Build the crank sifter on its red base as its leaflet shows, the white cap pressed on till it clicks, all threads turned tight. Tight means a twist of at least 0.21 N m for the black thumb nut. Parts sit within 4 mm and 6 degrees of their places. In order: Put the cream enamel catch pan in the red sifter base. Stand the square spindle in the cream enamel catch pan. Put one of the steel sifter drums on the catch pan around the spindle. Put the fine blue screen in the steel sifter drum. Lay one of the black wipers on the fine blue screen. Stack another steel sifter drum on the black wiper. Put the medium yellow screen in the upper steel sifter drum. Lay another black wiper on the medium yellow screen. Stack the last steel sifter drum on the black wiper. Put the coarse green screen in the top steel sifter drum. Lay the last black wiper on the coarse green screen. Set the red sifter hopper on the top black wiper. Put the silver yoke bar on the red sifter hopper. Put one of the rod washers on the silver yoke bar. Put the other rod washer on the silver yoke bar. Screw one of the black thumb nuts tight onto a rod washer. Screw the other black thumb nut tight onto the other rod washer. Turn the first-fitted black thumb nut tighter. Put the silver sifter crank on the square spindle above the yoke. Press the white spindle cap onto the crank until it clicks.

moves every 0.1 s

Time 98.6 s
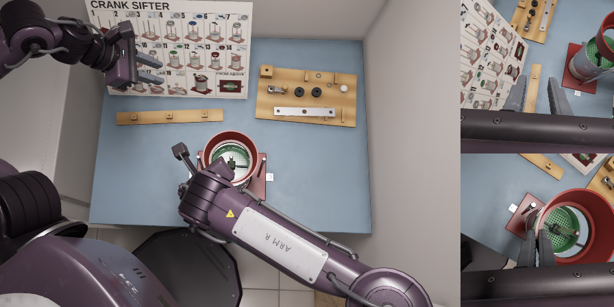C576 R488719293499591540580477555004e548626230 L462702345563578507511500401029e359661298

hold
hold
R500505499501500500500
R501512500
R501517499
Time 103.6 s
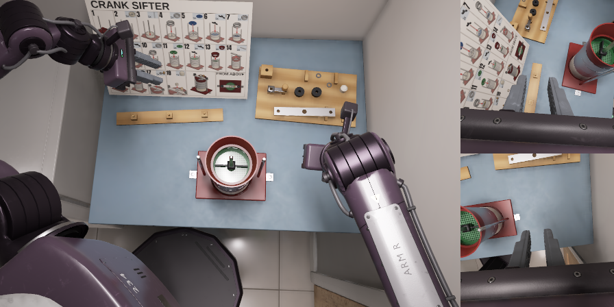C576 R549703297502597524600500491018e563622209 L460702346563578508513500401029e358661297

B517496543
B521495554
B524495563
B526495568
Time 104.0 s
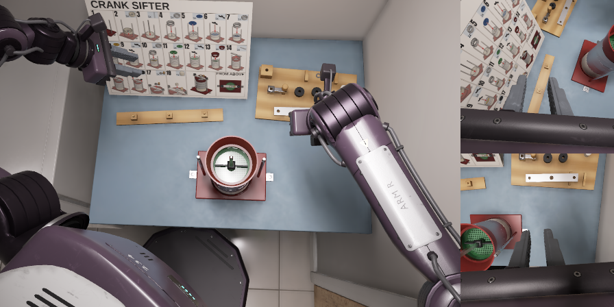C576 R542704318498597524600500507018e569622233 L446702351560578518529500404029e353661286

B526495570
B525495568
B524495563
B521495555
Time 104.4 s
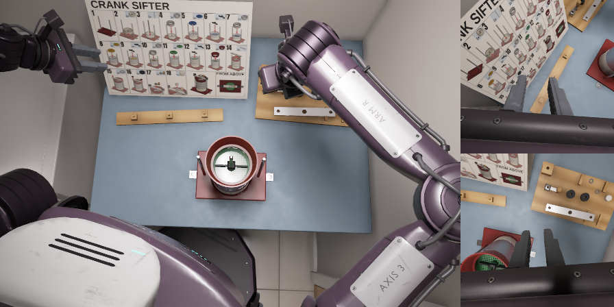C576 R527703341494597523596500528018e571622264 L426702354556578530548499412029e349661271

B517496545
B512498532
B506499517
hold
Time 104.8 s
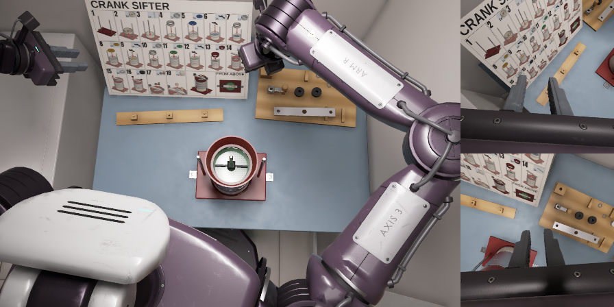C576 R518704352491597522593500538018e570622280 L416702354552578535557499418029e348661263

hold
hold
hold
hold
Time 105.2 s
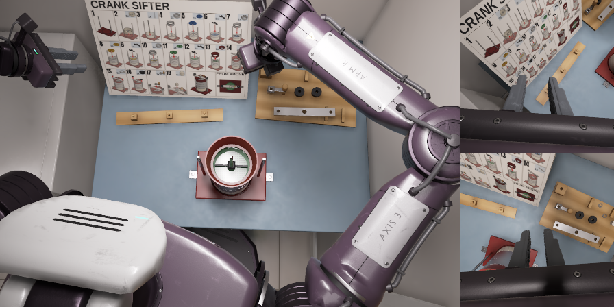C576 R517703351491597522593500537018e570622279 L416702353552578536557500418029e348661263

hold
hold
hold
hold
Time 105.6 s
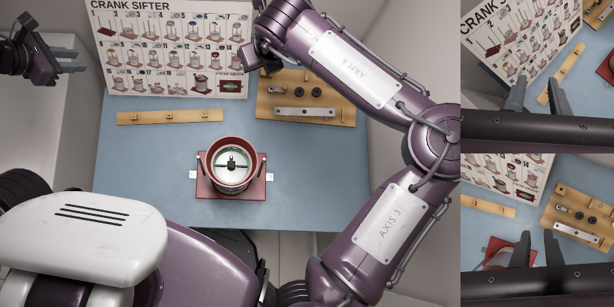C576 R518704352491597522593500537018e570622279 L416702354552578535557499418029e348661263

hold
R501501499 L501500499
R501505499e498506502 L501505499e500504503
R500511498e498512501 L500511499e500511503
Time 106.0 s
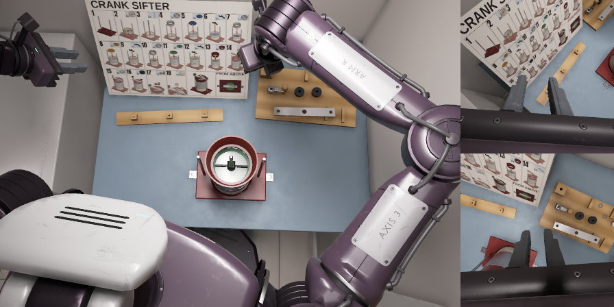C576 R518704352491597522593500537018e570623280 L416703354552578535557500418029e348662263

R500516498e498518501 L500515499e499516503
R501520498e498522501 L501519498e500520503
R501524499e499524502 L501524498e500521502
R501525499e498524502 L501525498e500519501
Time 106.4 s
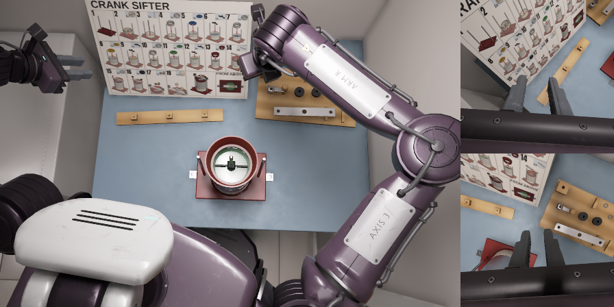C576 R518714352491597522593500537018e570632280 L416713354552578535557500418029e348671263

R500523498e498523502 L500523498e500519502
R500521498e499522502 L500520498e500520502
R501518498e499520501 L500517499e500518503
R501518499e498519501 L501518499e499517503
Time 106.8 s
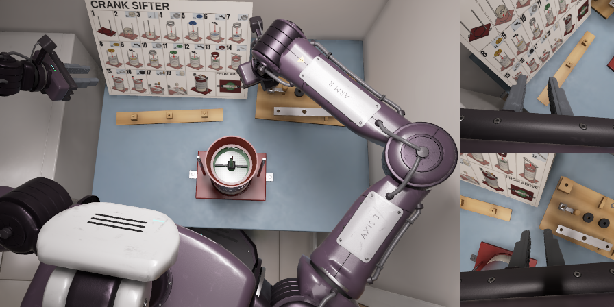C576 R518724351491597522593500537018e570641280 L416723354552578535557500418029e348680263

R501519498e498521501 L501520498e499519503
R500521498e498523502 L501521498e500521502
R500520499e498521502 L500519499e500520503
R501518499e498520501 L500518499e500518503
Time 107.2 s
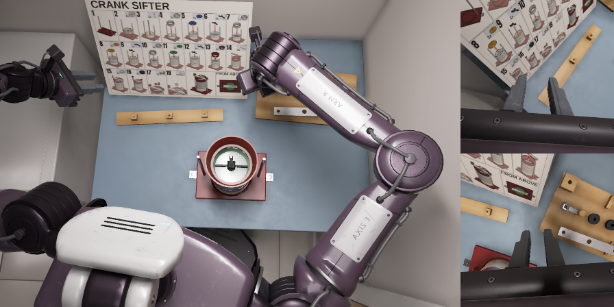C576 R517733351491597522593500537018e570651280 L416732354552578535557500418029e348689263

R501519498e499521501 L501519498e500518502
R501519498e499520501 L501518498e500518502
R501518499e498519501 L500517499e500517503
R501518499e498519501 L500518499e499518503
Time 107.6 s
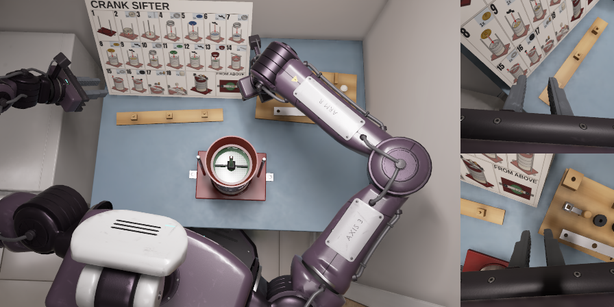C576 R518742351491597522593500537018e570659280 L416741354552578535557500418029e348697263

R500519498e498521501 L501518498e500520503
R500516498e498520501 L501516498e500520503
R500511499e498516501 L500511499e500517504
R501506499 L501505499e500509504
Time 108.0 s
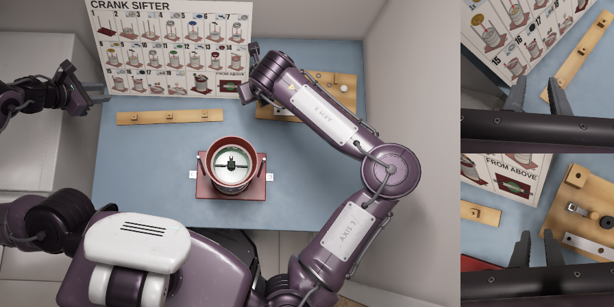C576 R518749351491597522593500537018e570667280 L416748354552578535557499418029e348706263

L501501498
hold
R500500498
hold
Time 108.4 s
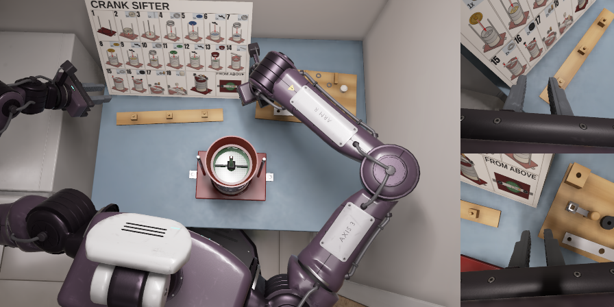C576 R518750351491597522593500537018e570668280 L416748354552578535557500418029e348707263

hold
R505501498500505500522
R510502498501512500500
R516503498501522500500
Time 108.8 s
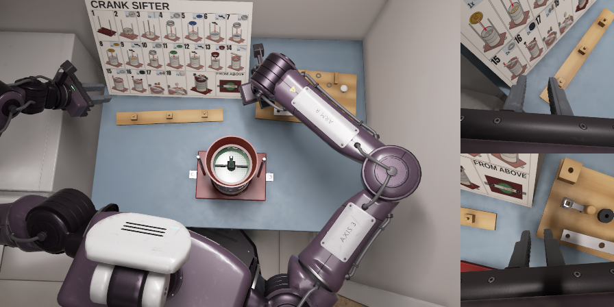C576 R520750351494597524597499525021e571668279 L416748354552578535557500418029e348707263

R520504497501532500500
R522504497502537500500e499498500
R521505498502539500500e492488502
R521505498502541499500e486485505 L500499499
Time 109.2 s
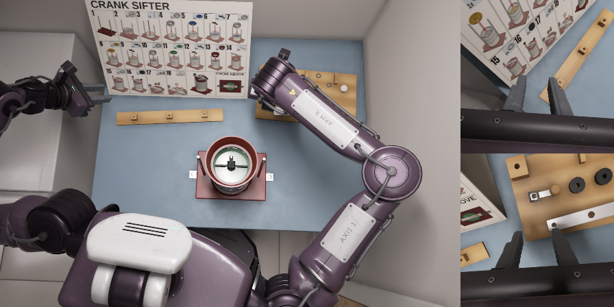C576 R530753351509596525595500468040e570667279 L416748354552578535557500418029e348707263

R521505497502541499500e484488507
R521505497502541499500e482491509
R522506496501541498500e480492510
R524506496501541498500e480496511
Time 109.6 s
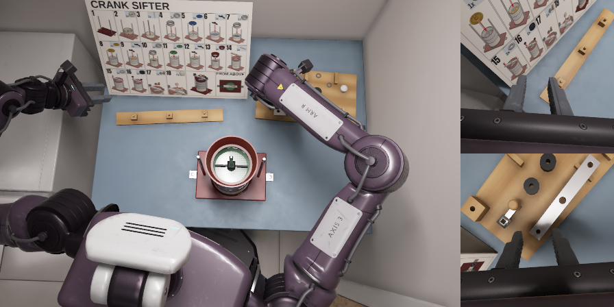C576 R539756350525596516557499418040e563662282 L416748354552578535557500418029e348707263

R524508496501541498500e480499511
R526510495501538498500e484506511
R526511496501534498500e491514510
R521512496500525499500e495516508
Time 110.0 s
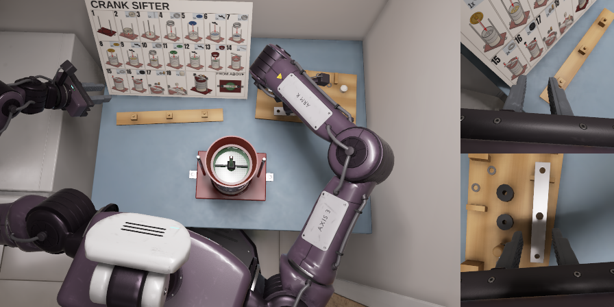C576 R550760349532595501505500400040e558665286 L416748354552578535557500418029e348707263

R514510497500515500500e496512506
R507505498500507500500
hold
hold
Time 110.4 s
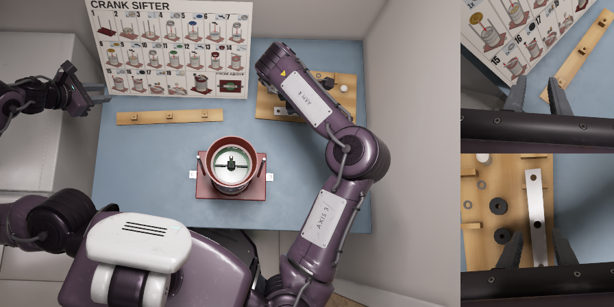C576 R553762348532595498495499400040e557667287 L416748354552578535557500418029e348707263

hold
hold
hold
R504506498501500502500
R507514498501500504500
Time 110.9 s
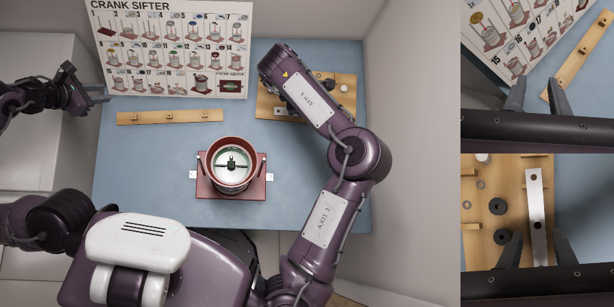C576 R554765348530595499495500400040e558668287 L416748354552578535557499418029e348707263

R509520498500500503500
R508523498
R506518498
R504511499500500500460
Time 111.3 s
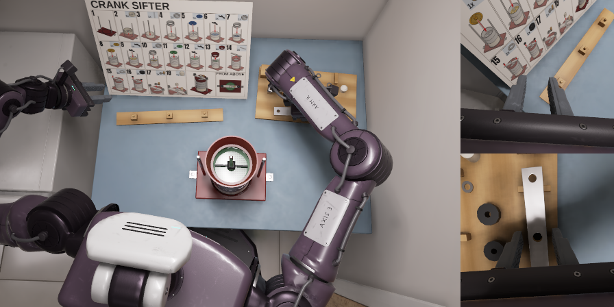C576 R557773348529596498495500400040e560673287 L416748354552578535557500418029e348707263

hold
R500501498
hold
hold
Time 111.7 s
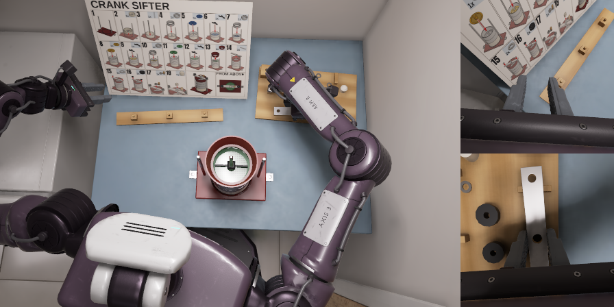C576 R557774348529596498495500400026e560674287 L416748354552578535557500418029e348707263

hold
R501498498
R501492498
R499482498
R494469494
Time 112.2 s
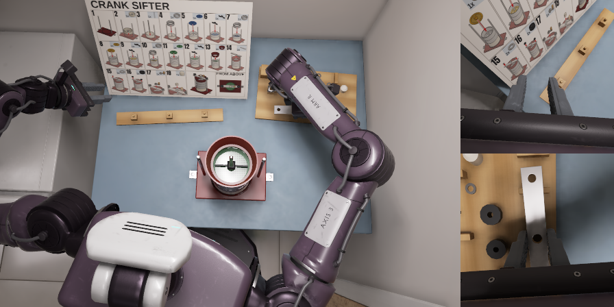C576 R556769348529596498495500400026e561672286 L416748354552578535557500418029e348707263

R487457490501500501500e498470492
R480451485e492459489
R474450481500500501500e487456487
R470451478e484457486
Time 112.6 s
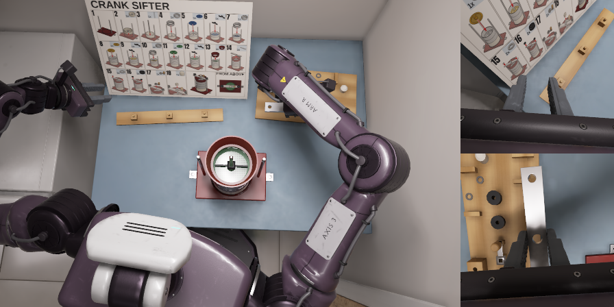C576 R546747341527596500496501400026e559655281 L416748354552578535557500418029e348707263

R469453476499500501500e480458483
R467456475e476459480
R466457474e477463479
R464459472e477467478
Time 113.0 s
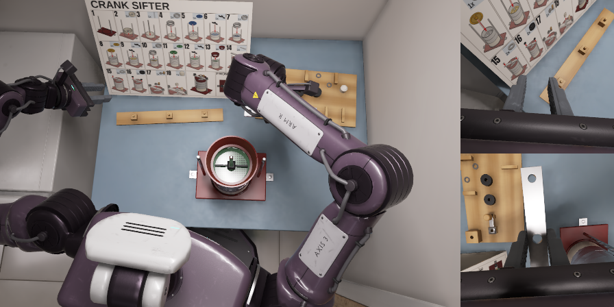C576 R531728331527596499496501400026e551637271 L416748354552578535557500418029e348707263

R464462471e476470476
R463467470e477475476
R465474471e483483482
R475487476499500501500e492491491
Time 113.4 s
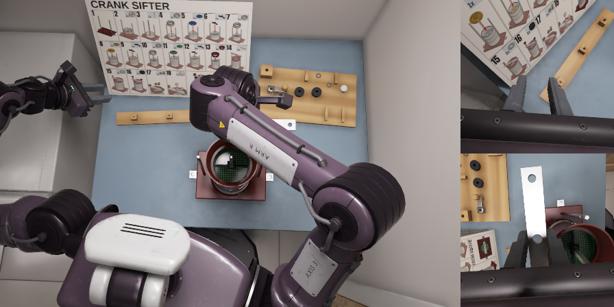C576 R515715318527596500496501400026e542626261 L416748354552578535557500418029e348707264

R485497484e497497497
R493501492
R498500497
hold
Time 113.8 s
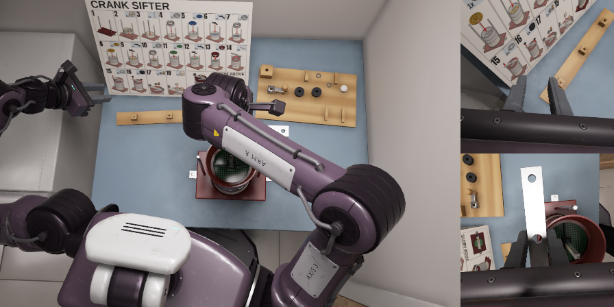C576 R512715316526597499496500400026e541625260 L416748354552578535557500418029e348707264

hold
hold
hold
hold
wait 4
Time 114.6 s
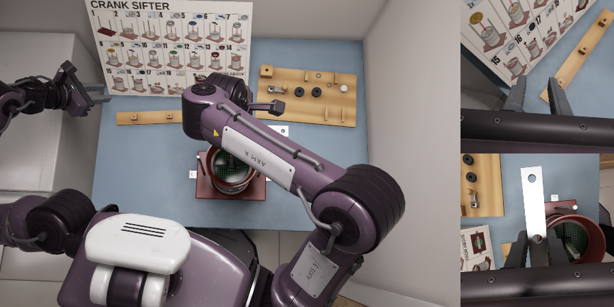C576 R512715316526597499496500400026e541625260 L416748354552578535557500418029e348707264

R496499492
R491499485
R485499475
R480500468501501500500
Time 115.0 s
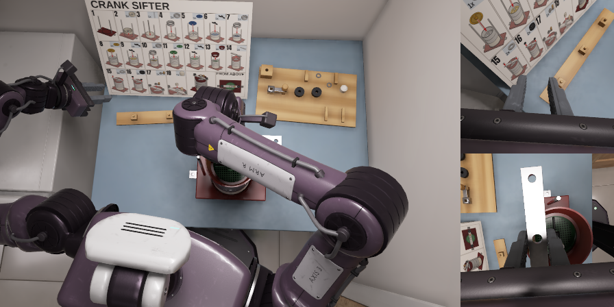C576 R507715308526597499496500400026e542624259 L416748354552578535557500418029e348707264

R482503472
R487506480
R493509489
R498511496e498503506
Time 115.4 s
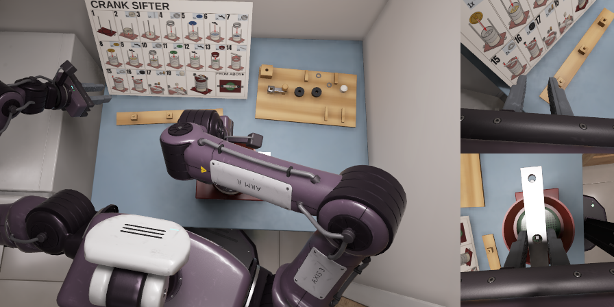C576 R502719301526597499495501400026e543625260 L416748354552578535557500418029e348707264

R501511499e498502505
R501509498
R501504498
hold
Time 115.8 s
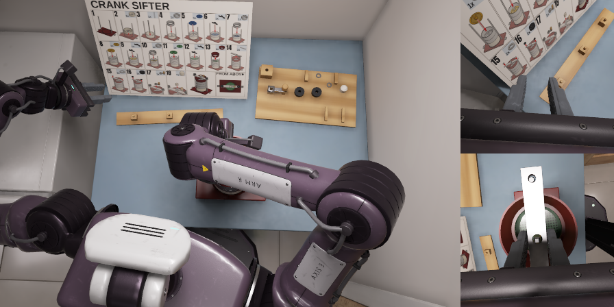C576 R502722301526597499495501400026e543626261 L416748354552578535557500418029e348707264

hold
R500503500493500501500
R501506501488500501500e485503510
R501508501491500500500e487502507
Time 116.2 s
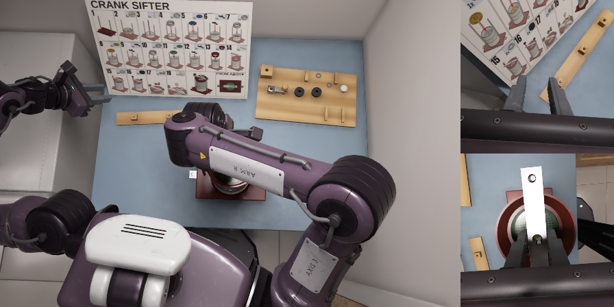C576 R502724301525596488496488401026e540627264 L416748354552578535557500418029e348707264

R500508501
R501508501503501500500
R502507500505501500500
R502505499508500500500
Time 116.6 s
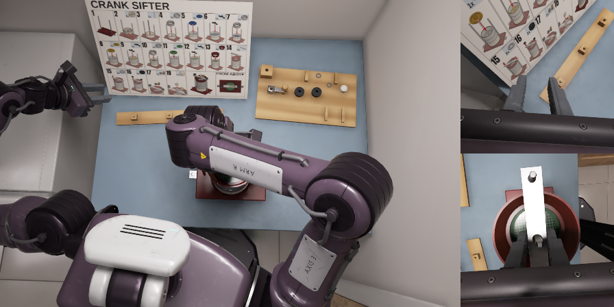C576 R502727301525596490495491401026e540628265 L416748354552578535557500418029e348707264

R501503498510500500500
R500501498507501499500
hold
hold
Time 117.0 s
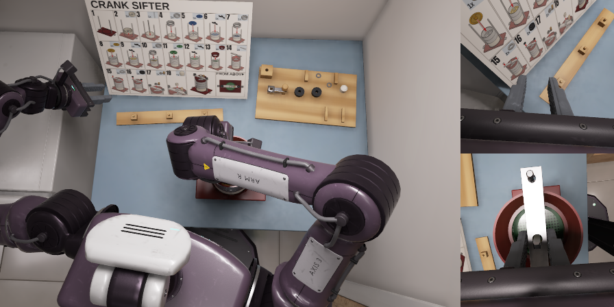C576 R502728301525597499495500400026e542628264 L416748354552578535557500418029e348707264

hold
R501501498501500500510
hold
hold
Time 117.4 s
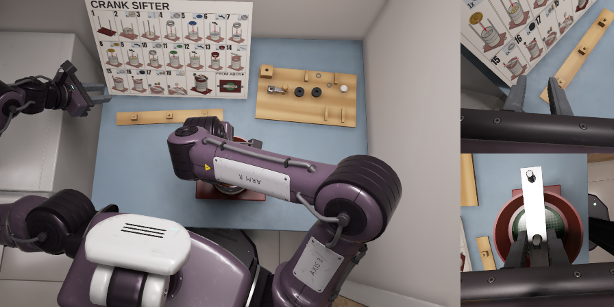C576 R502728301525597499495501400026e543628264 L416748354552578535557500418029e348707264

hold
hold
hold
R501498499
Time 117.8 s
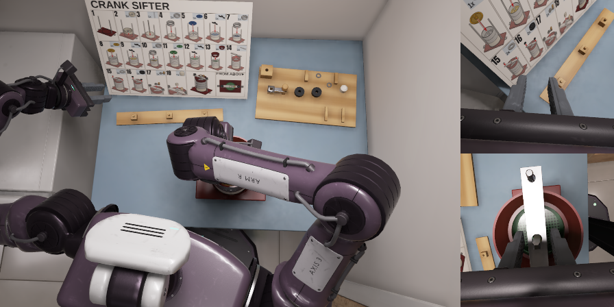C576 R502728301525597499495501400036e542628264 L416748354552578535557500418029e348707264

R499492499
R497485498
R494474498
R493465500500501500500e490487484
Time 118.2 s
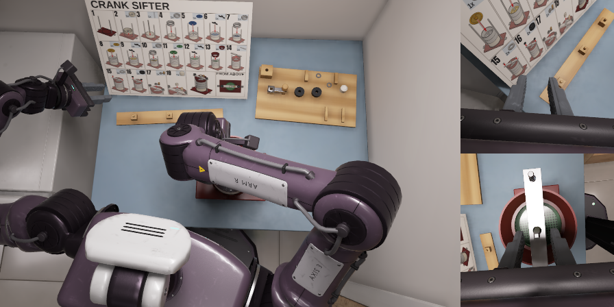C576 R500719301525597499495501400036e541625261 L416748354552578535557500418029e348707264

R499468505500504501500e492489486
R508476512500507502487e497495492
R521487522500512503500e503502500
R530497531500516504500e507505506
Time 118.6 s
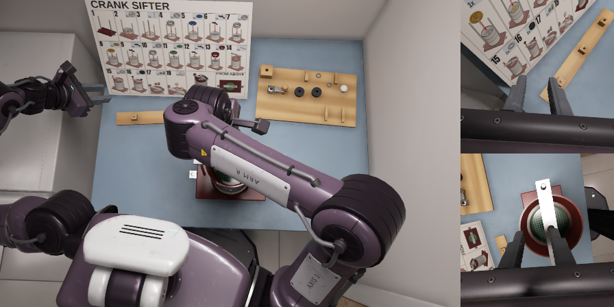C576 R505710309521598496480500402034e541623257 L416748354552578535557500418029e348707264

R535507536501519505500e509509511
R537514538503522505500e513514516
R536519537503524505500e517519520
R535522537504526505500e519522522
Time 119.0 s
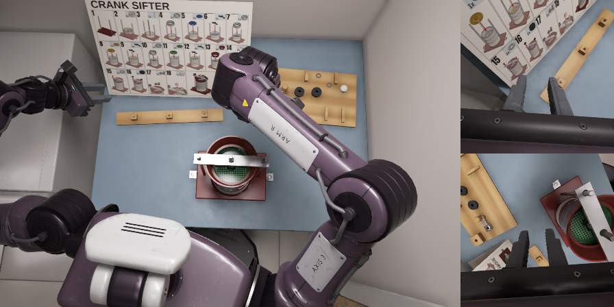C576 R519716324513599493452499412023e547629263 L416748354552578535557500418029e348707264

R535525537505526505500e519524521
R535527537505526505500e519526520
R534529536506527505500e517528520
R533530536506526504500
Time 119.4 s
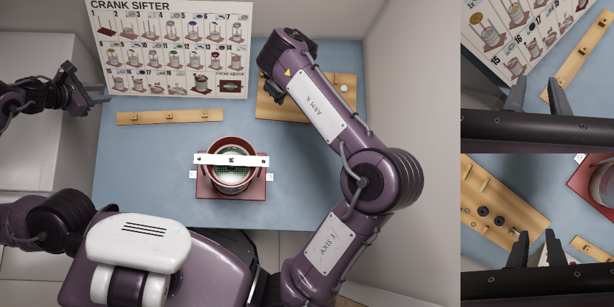C576 R535728341502600496421499439023e556640272 L416748354552578535557500418029e348707263

R533530536506525503500
R532530536507524502500
R532532536507523502500e510541520
R532533535506521502500e504543521
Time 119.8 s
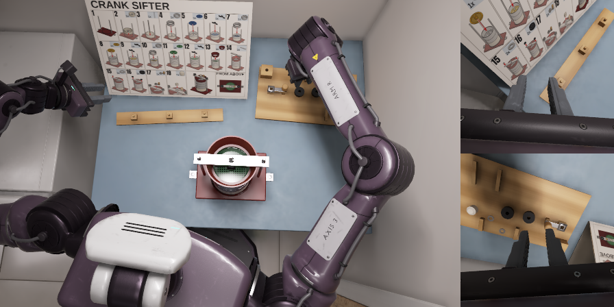C576 R551744359498600506403499475023e561655280 L416748354552578536557500418029e348707263

R532534534505519501500e495544522
R530534534505517500500e487545523
R527534530505514500500e477545523
R524532526504511500500e470546522
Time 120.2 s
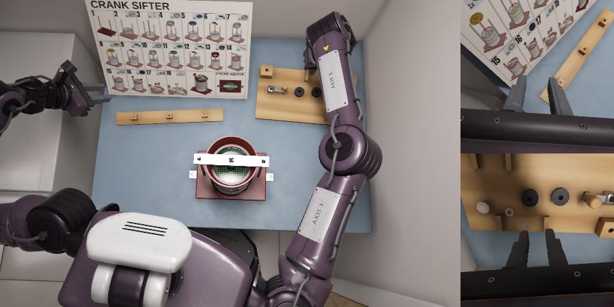C576 R564757372499599511400500497023e556674289 L416748354552578535557500418029e348707263

R516524519503507500500e470538516
R508515511502504500500e477528510
R503507504e487517506
Re495507502
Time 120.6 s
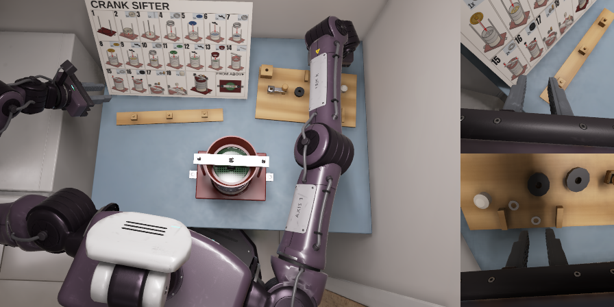C576 R569765379500599513400499505023e546685294 L416748354552578535557500418029e348707263

hold
hold
hold
hold
R499499496
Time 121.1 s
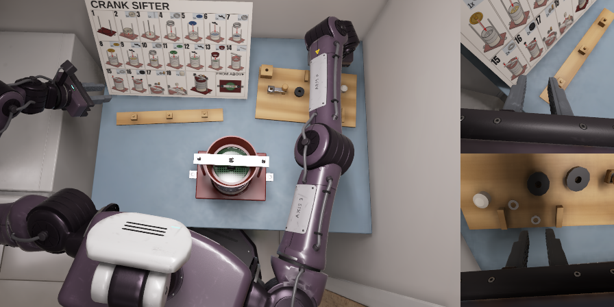C576 R569765379500599513400500505023e547685294 L416748354552578535557500418029e348707263

hold
R499499496501500500500
hold
hold
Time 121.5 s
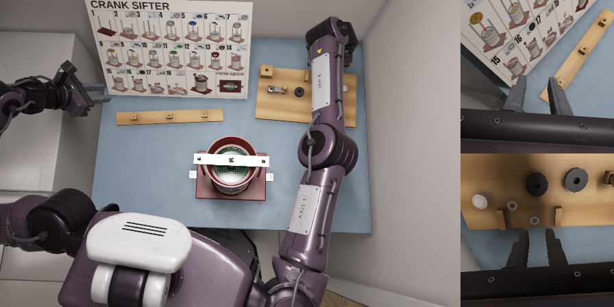C576 R568765378500599514400500505023e548684294 L416748354552578535557500418029e348707263

hold
R502499496
R503499496
hold
hold
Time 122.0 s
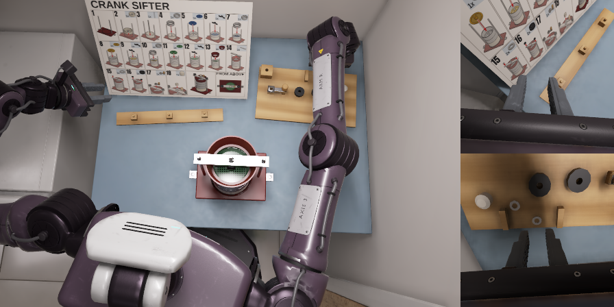C576 R569765378500599514400500504023e548684293 L416748354552578535557500418029e348707263

hold
R500500495 B501500500
R500500492 B504501500
R500499490 B507502500
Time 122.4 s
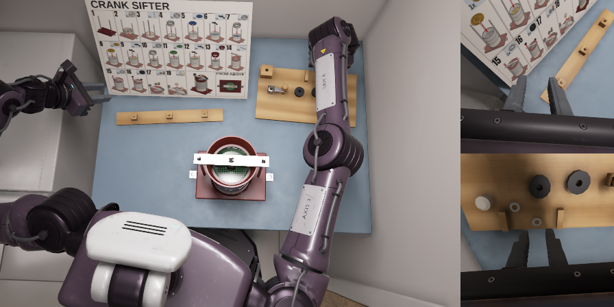C576 R569765378500599514400500504023e551683293 L416748355552578536557500418029e348707264

R500499489 B509503500
R500499489 B510503500
R499499490 B508503500
R499499492 B505502500
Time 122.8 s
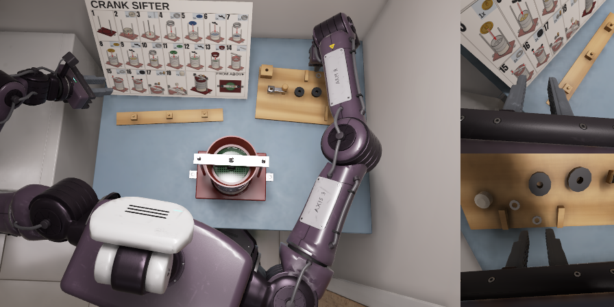C576 R569765379500599514400500504023e558679294 L416749359552578535557499418029e348707268

hold
R501498496
hold
hold
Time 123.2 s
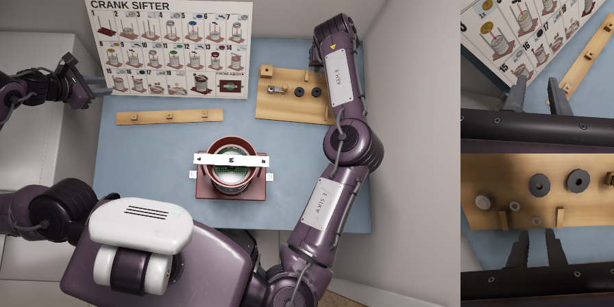C576 R569764378500599514400500505023e559678294 L416748359552578536557500418029e348708268

hold
hold
hold
hold
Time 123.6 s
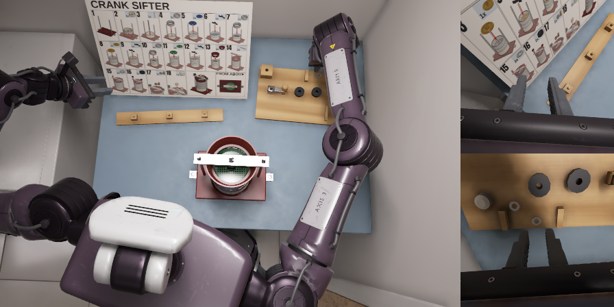C576 R569765378500599514400500504023e559679294 L416748359552578535557500418029e348707269

R501506499
R501513500
R500520501
R500522502
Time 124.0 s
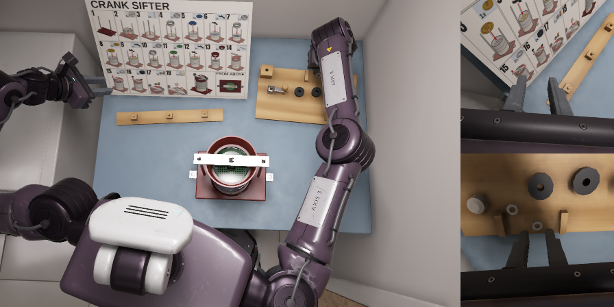C576 R569772379500599514400499504023e557683296 L416748359552578535557500418029e348707269

R500517501
R500509499
R500504498
R500502497500500500477
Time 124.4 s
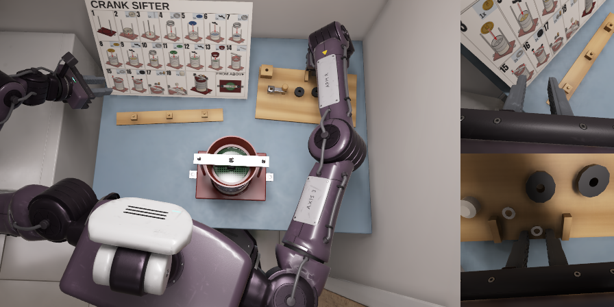C576 R569775380500599514400500505023e554687297 L416748359552578536557500418029e348707269

hold
hold
hold
hold
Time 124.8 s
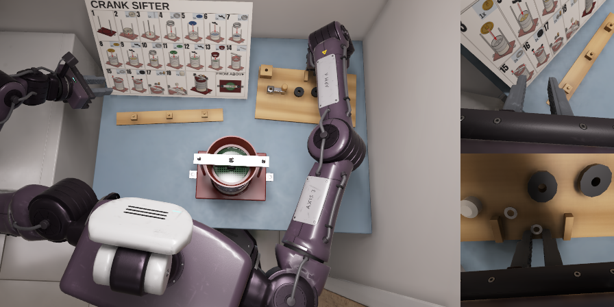C576 R569775380501599514400500505014e554687297 L416748359552578535557500418029e348707269

hold
R499501497
R499495497
R498486496500499500500
R493471491500495500500
R486460484500491500500
